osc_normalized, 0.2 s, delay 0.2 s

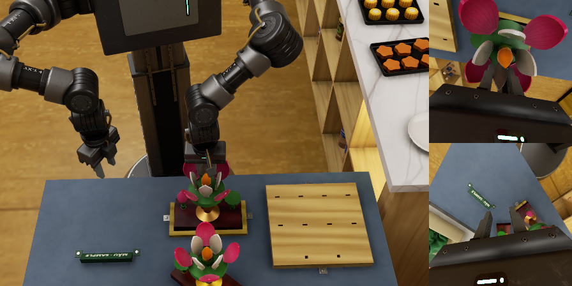R 451 -232 264, 0 1 -100, -72 69 1, 38. L 469 38 176, -9 3 -100, -27 -96 0, 28. Base. Camera 1326 -139 1382, -61 14 -78, 25 97 -2

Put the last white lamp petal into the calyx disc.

[0.000, 0.000, 0.000, 0.000, 0.000, 0.000, 0.31, 0.000, 0.000, 0.000, 0.000, 0.000, 0.000, 0.12, 0.000, 0.000, 0.000]
